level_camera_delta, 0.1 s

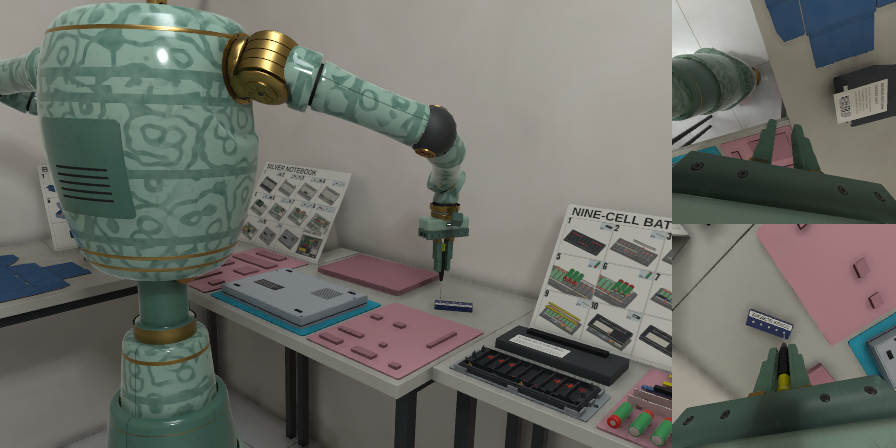R 259 401 1307, 1 100 0, -93 1 -36, 14. L -585 307 1503, 0 100 1, -25 -1 97, 22. Base. Camera 506, 0 22 97, 100 -1 0

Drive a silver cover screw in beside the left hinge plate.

R500503500500500500487 L500500500
